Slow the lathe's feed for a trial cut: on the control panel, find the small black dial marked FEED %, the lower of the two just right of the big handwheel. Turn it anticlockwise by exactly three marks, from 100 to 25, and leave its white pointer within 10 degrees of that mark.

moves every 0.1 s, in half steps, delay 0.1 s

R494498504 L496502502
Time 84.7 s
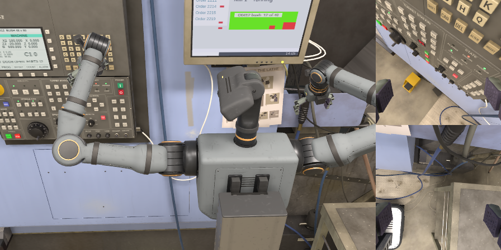C533 R624674547513590542598481509106e660630457 L411636538461573556574489567106e416655455

E490490
E465465
E433435
E410413
R495500505 E408411
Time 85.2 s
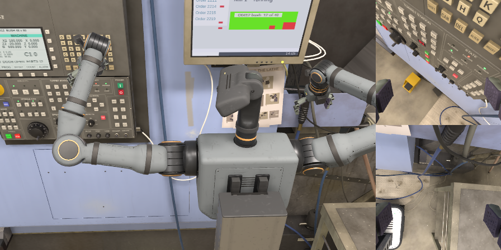C533 R624674547513590542598482509106e660630457 L411636537461573556574489567106e416656455

E430431
hold
hold
hold
hold
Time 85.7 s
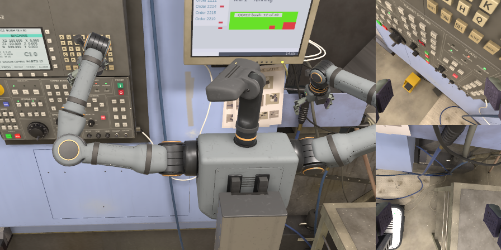C533 R624674547513590542598482509106e661630457 L411636538461573556574489567106e416656455

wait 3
R496502505 L497506504e502498495
R496508505e503514501 L497512504e502506495
R494520505e503524501 L497524504e502518495
R494532505e500536500 L496536502e501532497
R494544505e505552502 L495548503e501544497
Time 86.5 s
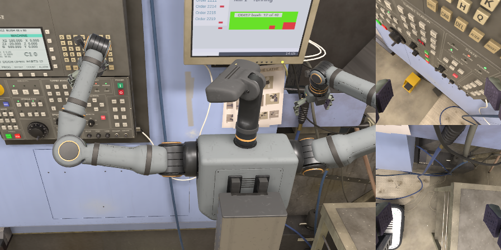C533 R624675547513590542598481509106e661631457 L411638538461573556574489567106e416657455

R496554505e513570507 L495558503e493576526
R496564505e523590518 L496568502e489606565
R496566505e525596518 L497572504e490606564
R494562505e514580511 L497568504e497580533
R496558505e507570505 L495566503e500562509
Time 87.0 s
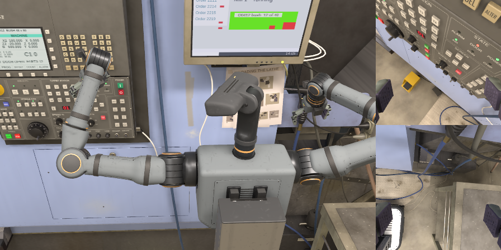C533 R624687547513590542598482509106e663645459 L411649538461573556574488566106e415674462

R496556502e503562501 L496562497e499556498
R496554500e503562501 L495562496e501556497
R495558503e505568506 L495564498e499558503
R494560505e507568505 L495566503e499558503
R495560507e507568505 L496566505e499558503
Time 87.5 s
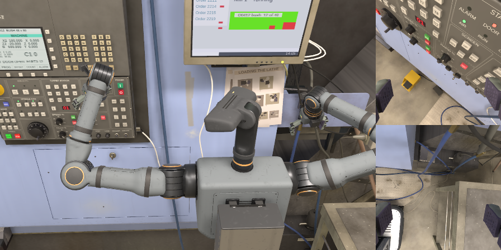C533 R624699547513590542598482509106e663658459 L411662537461573556573489567106e415687463

R497556506e504562503 L497564504e499556498
R495554503e502560499 L497560499e500554496
R495556503e504564503 L496562497e500556500
R495556503e503560501 L496560500e500554496
R496556505e504562503 L496562502e501554497
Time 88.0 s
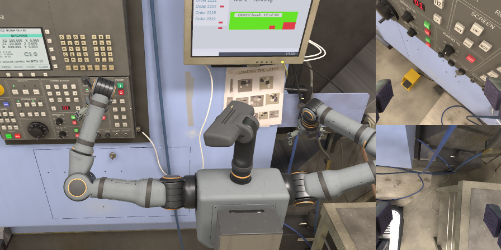C533 R624712547513590542598482509106e663671459 L411675538461573555573489567106e415699463

R496558505e505564504 L495564503e500556500
R496558505e506566503 L496564502e500558500
R496558505e504564503 L496562502e500556500
R496554505e500558500 L496560502e501552493
R495548503e492546493 L496554500e504528460
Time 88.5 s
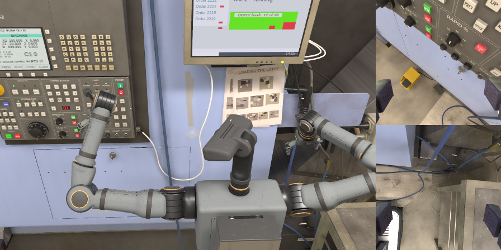C533 R624725547513590542598482509106e663683459 L411687538461573555573489567106e415712463

R495540503e487532489 L496546500e511496431
R495528503e491524491 L497534499e511490443
R496516502e499520498 Le507494469
L499508503
hold
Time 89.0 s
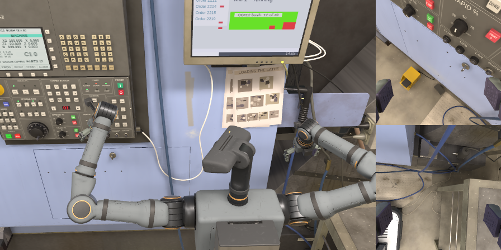C533 R624733547513590542598481509106e660689457 L411696537460573556573489567106e416714454

hold
hold
hold
hold
R496502505
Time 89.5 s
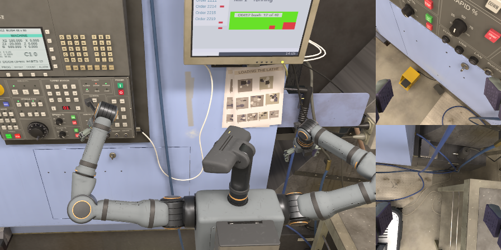C533 R624733547513590542598482509106e661690457 L411696538461573556574489567106e416715455

R494506505e501508502 L497510504e500504496
R494516505e500518500 L497520504e500512496
R495528503e500530500 L496532502e502526495
R495540503e504546503 L496544502e500538496
R497550504e509562504 L496554502e496562513
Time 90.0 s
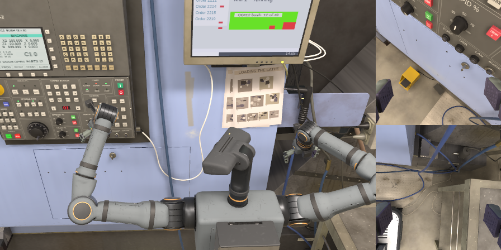C533 R624735547513590542598482509106e660692457 L411698538461573556574489567106e416717455

R496560505e518580513 L496564502e489598553
R496568505e524594519 L496572502e489608566
R496566505e519588515 L497572504e494592548
R496560505e508572507 L496568502e498568514
R496558502e505566504 L497564499e500560504
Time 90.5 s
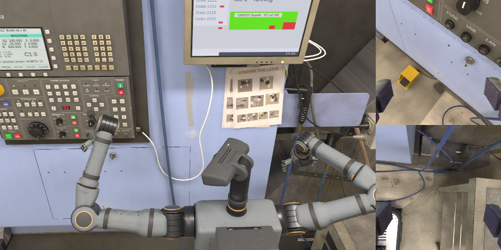C533 R624748547513590542598482509106e663707459 L411710538461573556574488567106e415735463

R496556500e504562503 L496562497e500556500
R496556502e504562503 L496562500e500556500
R497556506e503560501 L496564502e501554497
R496556505e503560501 L496562502e500554496
R496560505e507570505 L496564500e499558503
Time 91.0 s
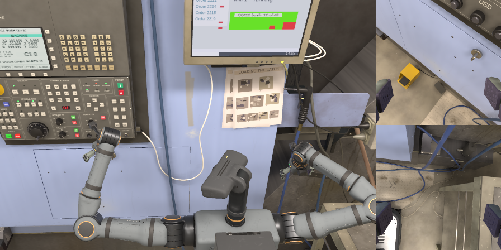C533 R624760547513590542598482509106e663719459 L411723538461573556574489567106e415748463

R496560502e507568505 L496564500e499558503
R497558504e505564504 L496562500e500558500
R496558505e504562503 L496564502e500558500
R495558503e504564503 L497564499e500558500
R495558503e504564503 L497564499e500556500
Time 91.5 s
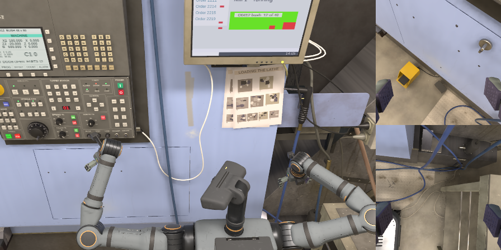C533 R624773547513590542598482509106e663732459 L411735538461573555573489567106e415760463

R496556502e504564503 L498562501e500556500
R497556504e504564503 L496562502e500556500
R497556504e504562503 L496562502e500556500
R496554505e496552497 L496558500e502546483
R495546503e484532486 L497550499e511502429
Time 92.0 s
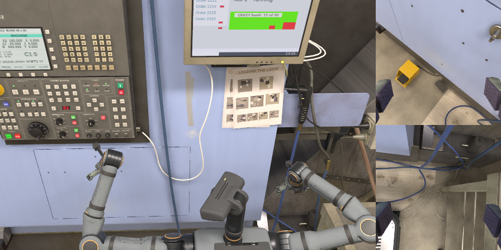C533 R624785547513590542598482509106e663744459 L411748538461573556573489567106e415773463

R496532502e485522488 L497538499e511488431
R496518500e492516493 L497524499e509488452
Re503514501 Le502500487
hold
hold
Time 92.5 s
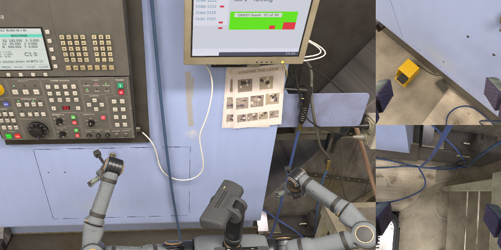C533 R624792547513590542598481509106e660749457 L411755537460573556573489567106e416774454

hold
L498502501
hold
L496502502502500499460
L484490504507500492460
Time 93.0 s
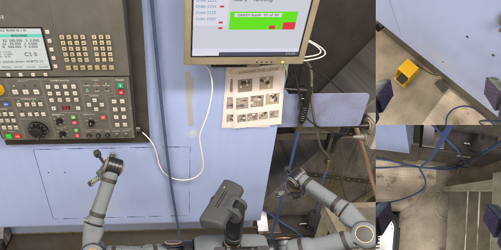C533 R624792547513590542598482509106e660749457 L411755538461573556574489567106e416774455

L468474508514502484460
L451458510521502476460
L442448510526504473460
R497500504 L437444508532504470500
L434444507533504469500
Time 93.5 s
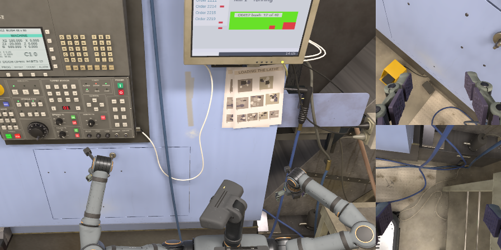C533 R624792547513590542598482509106e660749457 L404749539470571564572473564059e417772452

L434446507533502469500
L435448509534502471500
L439450509535502473500
L440452511537502472500
L441456513535502473500
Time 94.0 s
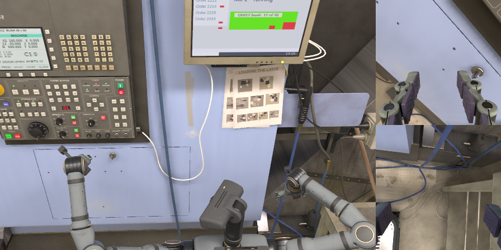C533 R624792547513590542598482509106e661749457 L391738540487558580564443552048e419768449

L443458516535500473500
L447458519536500474500
L449460524538500473500
L451462528538500473500
L452462529538498473500
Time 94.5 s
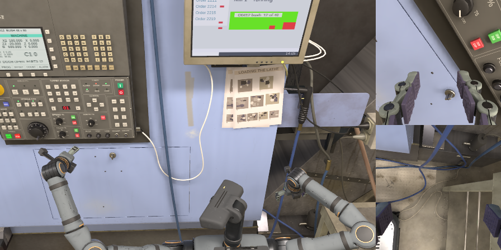C533 R624792547513590542598482509106e661749457 L380728543498537593551420533048e419766449

L453464531536498474500
L455466530536498474500
L457470529535498477500
L461474525532496479500
L469480518525496483500
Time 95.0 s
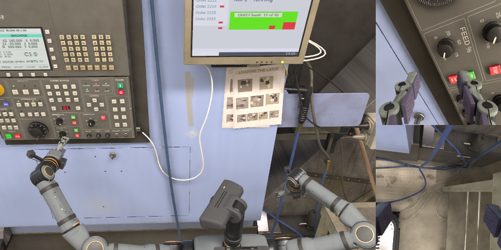C533 R624792547513590542598482509106e661749457 L371721548502511599534407510048e419765452

L477486512519498488500
L486492507
L489496506505500497500
hold
hold
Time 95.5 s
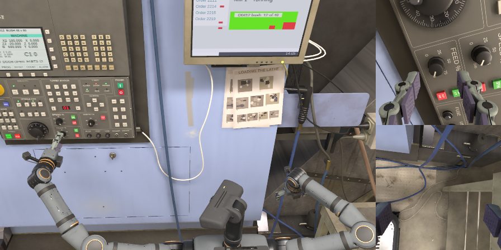C533 R624792547513590542598482509106e661749457 L367717550501498600526404498048e418766454

L497502504
hold
hold
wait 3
L496502505
L495504507
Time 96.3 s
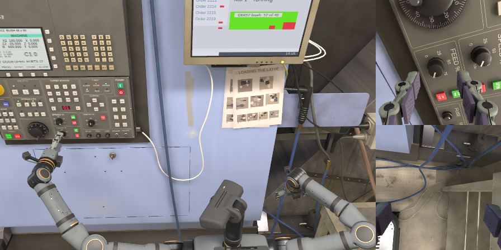C533 R624792547513590542598482509106e661749457 L367717551501498600526403498048e418766454

hold
L496502505
hold
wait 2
L496504522503496501500
L496506540506492499500
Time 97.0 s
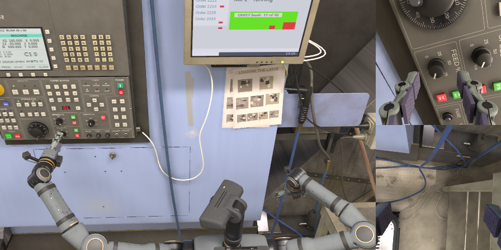C533 R624792547513590542598482509106e661749457 L367717551501498600526403498048e419765454

L497510551508492498500
L497508547508492498500
L497506529
hold
hold
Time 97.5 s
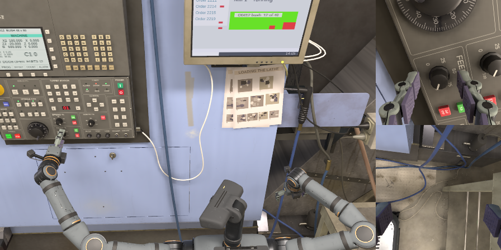C533 R624792547513590542598482509106e661749457 L367719559496494600526404495048e418768456

hold
hold
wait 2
L497502504500500500467
hold
hold
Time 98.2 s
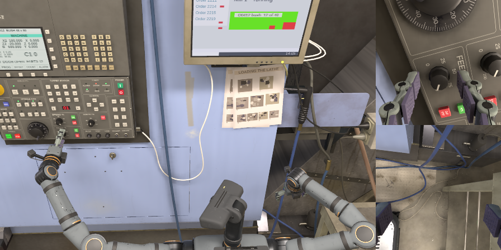C533 R624792547513590542598482509106e661749457 L367718559496493600526404494046e417768456

hold
hold
L495504503
L495504503501502479500
L495504503502504443500
